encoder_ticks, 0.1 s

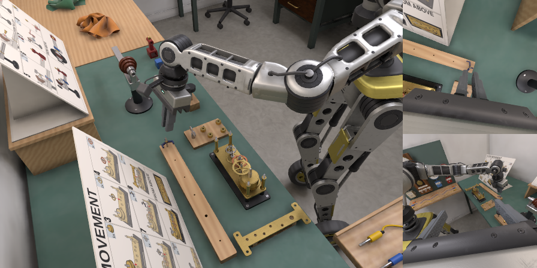R joints 46 44 -19 105 -60 83 -44, 411 -125 1196, -6 93 -35, 100 7 1, 110. L joints 69 27 -65 64 -127 87 62, 609 228 951, 23 13 -96, 49 -87 0, 11. Torso joints 475. Base. Camera 505 816 1536, 2 -68 -73, -100 4 -6
2575,2548,1833,3243,1363,2996,1551,110,2832,2352,1303,2777,605,3041,2749,11,475,0,0,2048

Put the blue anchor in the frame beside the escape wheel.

2576,2547,1832,3242,1362,2996,1551,110,2826,2345,1300,2760,601,3025,2743,11,475,0,0,2048
